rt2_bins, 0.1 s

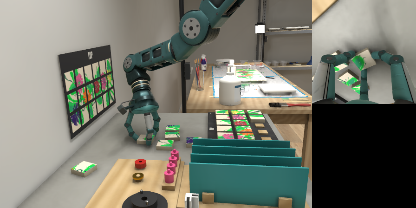R 474 -144 20, 0 0 -100, 49 -87 0, 50, tips 0 -34 152, 26 15 151, -32 18 152. Base. Camera 266 660 366, 19 -94 -27, -98 -19 -5

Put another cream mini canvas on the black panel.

0 127 128 134 128 126 124 194 128 128 128 128 128 128 128 128 128 128 128 128
